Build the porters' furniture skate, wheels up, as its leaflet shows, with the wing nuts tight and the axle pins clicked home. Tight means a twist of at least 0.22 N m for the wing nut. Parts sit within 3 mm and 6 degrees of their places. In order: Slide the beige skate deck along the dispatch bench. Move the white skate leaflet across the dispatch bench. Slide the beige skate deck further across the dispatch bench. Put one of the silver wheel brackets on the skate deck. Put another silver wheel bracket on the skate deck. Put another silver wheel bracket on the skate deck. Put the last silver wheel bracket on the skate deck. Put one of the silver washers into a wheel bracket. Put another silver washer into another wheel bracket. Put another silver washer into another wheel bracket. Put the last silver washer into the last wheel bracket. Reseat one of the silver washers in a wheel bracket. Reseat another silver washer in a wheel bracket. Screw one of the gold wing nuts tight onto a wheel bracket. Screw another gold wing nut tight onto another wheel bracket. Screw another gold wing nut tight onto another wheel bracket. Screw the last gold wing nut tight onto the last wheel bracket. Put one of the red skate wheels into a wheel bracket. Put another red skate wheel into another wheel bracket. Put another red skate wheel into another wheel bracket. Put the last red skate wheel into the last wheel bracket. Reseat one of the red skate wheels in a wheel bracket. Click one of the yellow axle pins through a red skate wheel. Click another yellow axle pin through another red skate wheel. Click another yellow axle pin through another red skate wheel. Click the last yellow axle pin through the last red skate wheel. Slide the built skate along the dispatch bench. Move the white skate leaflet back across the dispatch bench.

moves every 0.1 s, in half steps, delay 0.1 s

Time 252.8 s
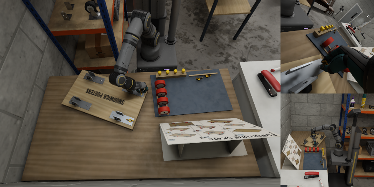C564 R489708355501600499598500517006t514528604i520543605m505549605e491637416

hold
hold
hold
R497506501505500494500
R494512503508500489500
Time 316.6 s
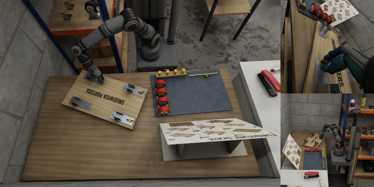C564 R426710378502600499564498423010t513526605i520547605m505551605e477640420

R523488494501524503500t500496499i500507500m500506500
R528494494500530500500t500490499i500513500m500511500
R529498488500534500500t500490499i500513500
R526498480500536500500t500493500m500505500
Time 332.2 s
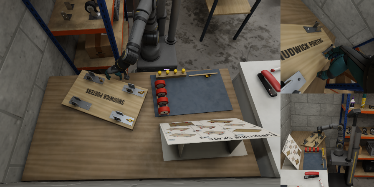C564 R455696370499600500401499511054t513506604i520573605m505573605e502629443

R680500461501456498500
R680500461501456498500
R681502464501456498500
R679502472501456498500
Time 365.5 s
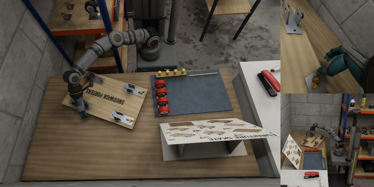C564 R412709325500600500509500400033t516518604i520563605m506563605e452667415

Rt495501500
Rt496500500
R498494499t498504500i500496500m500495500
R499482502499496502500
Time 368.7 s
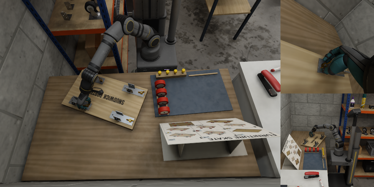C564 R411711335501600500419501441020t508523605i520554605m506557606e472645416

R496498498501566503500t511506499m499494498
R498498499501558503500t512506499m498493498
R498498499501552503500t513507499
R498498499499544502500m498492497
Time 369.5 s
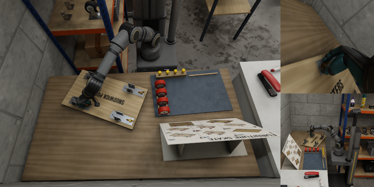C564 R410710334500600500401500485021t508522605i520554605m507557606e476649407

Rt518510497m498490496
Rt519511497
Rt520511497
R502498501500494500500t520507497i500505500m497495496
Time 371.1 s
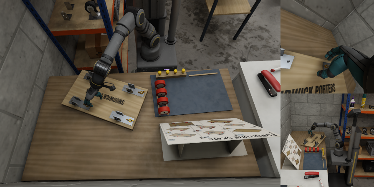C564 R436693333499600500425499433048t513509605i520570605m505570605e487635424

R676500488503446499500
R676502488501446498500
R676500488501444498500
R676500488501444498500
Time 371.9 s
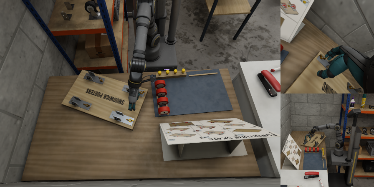C564 R485693329500600500470500405048t513509605i520570605m505570605e499631431

R673500489500446500500e499502484
R657510489500450500500e493506474
R617534491501462498500
R573550493499476497500
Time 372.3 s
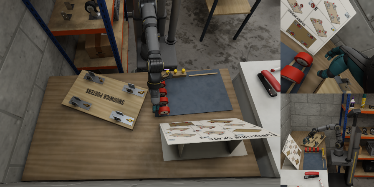C564 R511693327499600500497500400048t513509605i520570605m505570605e500631430

R538544497
hold
hold
R500504500
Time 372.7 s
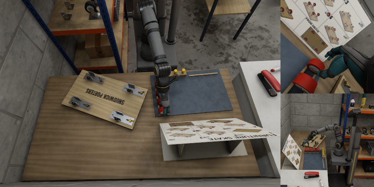C564 R520699327500600500508500400048t513509605i520570605m505570605e498632426

hold
hold
R496510498t500504500i500496500m500496500
R496520498t500505500i500495500m500495500
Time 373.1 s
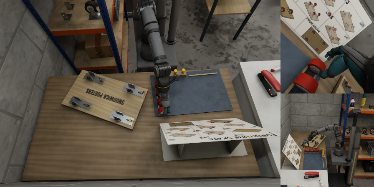C564 R520700327500600500508500400048t513509605i520570605m505570605e498632426

R496528498i500495500m500495500
R498530499t500504500i500495500m500495500
R498522499500498500500t500504500i500495500m500495500
Rt499504500i500495500m500495500
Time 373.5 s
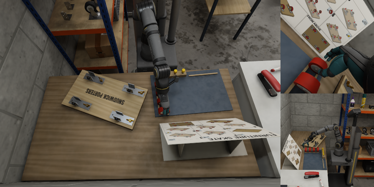C564 R520703327500600500508500400038t513514605i520564605m505564605e498632425

Rt499504500i500495500m500495500
Rt500504500i500495500m500495500
Rt500505500i500495500m500495500
Rt500505500i500494500m500495500
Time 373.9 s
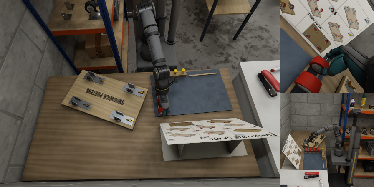C564 R520705326500600500509500400027t513518605i520558605m505557605e497633424

Rt500505500i500494500m500495500
Rt500504499i500498499m500499499
Rt501511497i499496498m500496498
Rt502518494i498493497m500493496
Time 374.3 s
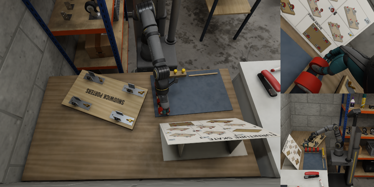C564 R520705326500600500509500400021t513521605i520554606m505554605e497633424

Rt502519494i498491497m500492496
Rt502519494i499490497m499491496
hold
hold
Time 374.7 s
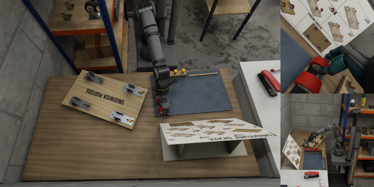C564 R520705326500600500509500400019t513523604i520554605m505554605e497633424

R496476503500502500500m500491497
R490450506
R473412517500508500500
R455384531500512500500
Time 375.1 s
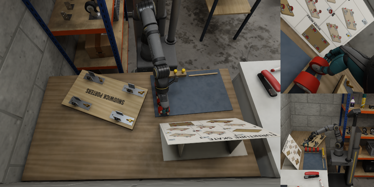C564 R519699327500600500507500400019t513523604i521554605m505554605e499632427

R429378549500518500500
R412386565503522499500
R391418579503528499500
R376448591503532499500
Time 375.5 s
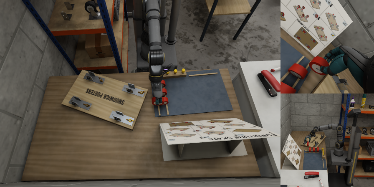C564 R507682336500600500497500400019t513523604i521554605m505554605e507629440

R364474596500536500500
R360488600500538500500
R359496602500538500500
R363504598500536500500
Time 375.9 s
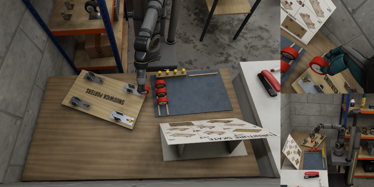C564 R487679350500600500478500402019t513523604i521554605m505554605e516630450

R392526577502528501500
R428550552502520501500
R461550527
hold
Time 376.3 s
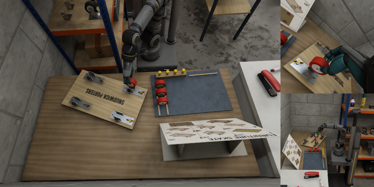C564 R473684360500600500466500406019t513523604i521554605m505554605e518631453

hold
hold
hold
hold
hold
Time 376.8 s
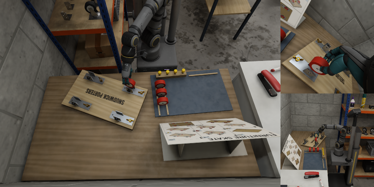C564 R473686361500600500466500406019t513523604i521554605m505554605e518631453

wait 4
R497504496501500498500
R497510496
R497522496
R499532497
R498542499
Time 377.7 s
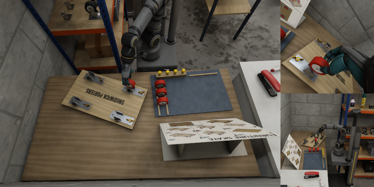C564 R472687360500600500466501406019t513523604i521554605m505554605e518631453

R498544499
R498544499
R498540499
R500536500
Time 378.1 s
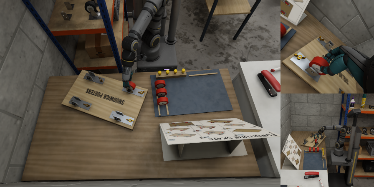C564 R472695360501600501466501406019t513523604i521554605m505554605e516631452

R500530500
R500522500
hold
hold
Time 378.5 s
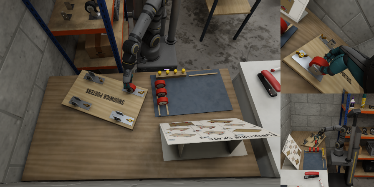C564 R472699360501600501465501406019t513523604i521554605m505554605e515630451

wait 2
Rt501514496i498492498m500493497
Rt500505499i499497499m500498499
Rt500499500i500501500m500501500
R499500497t500499500i501501500m500501500
Rt500499500i500502500m500502500
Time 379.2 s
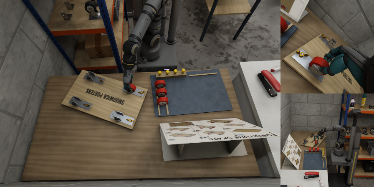C564 R472700361500600501466501406022t513521604i520555605m506555605e515630451

R499496497t500498500i500502500m500502500
R498478499t500495500i500506500m500506500
R504458497t500490500i500511500m500511500e516504504
R530448486500492500500t500490500i500511500m500511500
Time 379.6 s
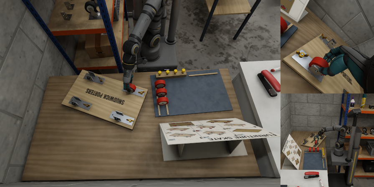C564 R472698360501600501466501406030t513517605i521560605m506560605e516630451

R562450472500482500500
R603464454500472500500t500497500
R632480442500464500500
R650490434500460500500
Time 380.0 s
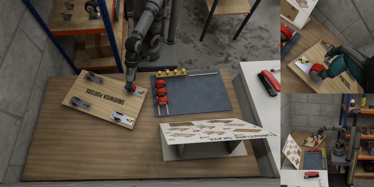C564 R479692357500600501472501404047t513509605i521569605m506569605e518631452

R660498432498456499500
R662504431499456497500
R654514434499458497500
R623538447499466497500
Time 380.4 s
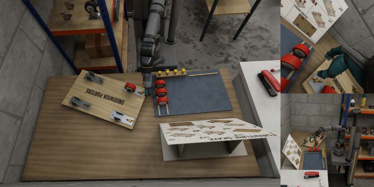C564 R502691347500600501493501400048t513509605i521569605m506569605e515630449

R584562465498476499500
R546558481
hold
hold
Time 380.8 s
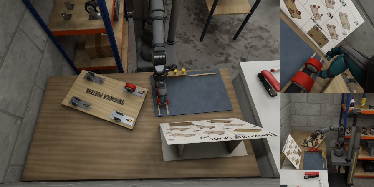C564 R518698341500600501508501400048t513509605i521569605m506569605e509629441

hold
hold
hold
R498512499t500504500i499497500m500497500
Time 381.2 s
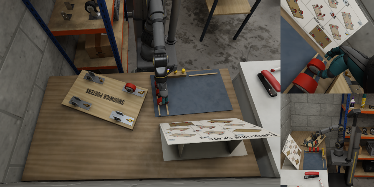C564 R519700340500600500509500400048t513509605i521569605m506569605e508629441

R498522499t500506500i499495500m500495500
R500530500501500498500i500495500m500495500
R500528500t500505500i500495500m500495500
R501520498t500504500i500495500m500495500
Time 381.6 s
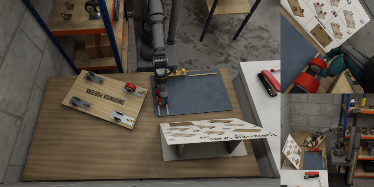C564 R519703340500600500509500400038t513514605i520564605m506564605e508629440

Rt500504500i500495500m500495500
R498506499t500504500i500495500m500495500
R498502499t500504500i500495500m500495500
Rt500505500i500494500m500495500
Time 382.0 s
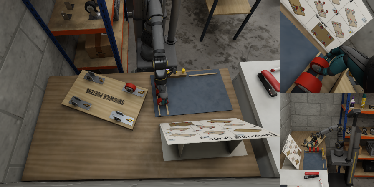C564 R519705340501600500509500400027t513519605i520558605m506558605e507629439

Rt500505500i500494500m500495500
Rt500501500i500498500m500495500
Rt500505499i500497499m500498499
Rt501513497i499494498m499496498
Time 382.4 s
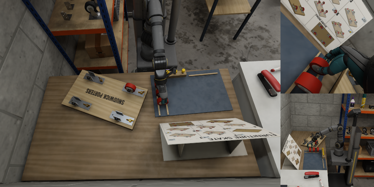C564 R519705340501600500509500400021t513520605i520554606m506554606e507629439

Rt502520494i499491497m499493496
Rt502520493m499492496
Rt502520493i498489496m500490496
Ri498489497
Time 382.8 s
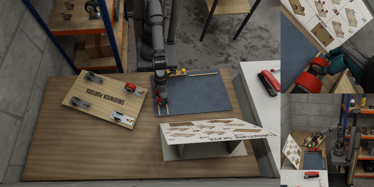C564 R519705340501600500509500400019t513523604i521554606m505554605e507629439

Rt502519494
R498496499
R493474501
R485446503500502500500
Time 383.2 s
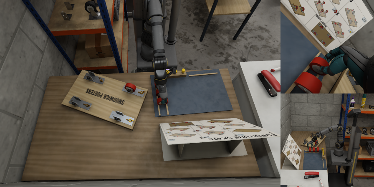C564 R519705340501600500509500400019t513522604i520553606m506554605e507629439

R467408512500504500500
R444380520500508500500
R414374534500510500500e544504554
R386388544500512500500
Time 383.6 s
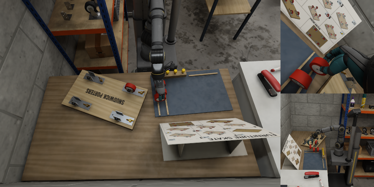C564 R514692342500600500506500400019t513522604i520553606m506554605e510629444

R363422555500514500500
R344454561500516500500
R335478565500518500500
R330492567500520500500
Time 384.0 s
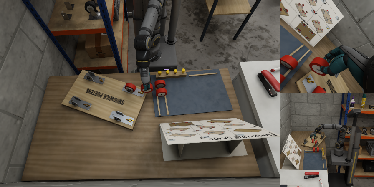C564 R494680350501600500499500400019t513522604i520553606m506554605e515630450

R330498567500520500500
R328500566502520501500
R328500566502520501500
R328500566502520501500
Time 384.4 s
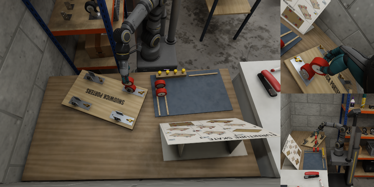C564 R465679361501600499488500401019t513522604i520553606m506554605e512630450

R330500567502520501500
R330500567502520501500
R330500567500520500500
R329500569500520500500
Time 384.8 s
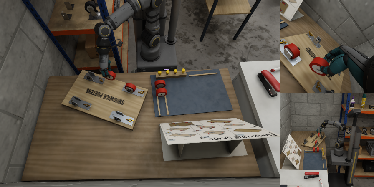C564 R443679370501600500479500402019t513522604i520553606m506554605e507629447

R330500567500520500500
R335506565501520503500
R369528551501516503500
R412550535
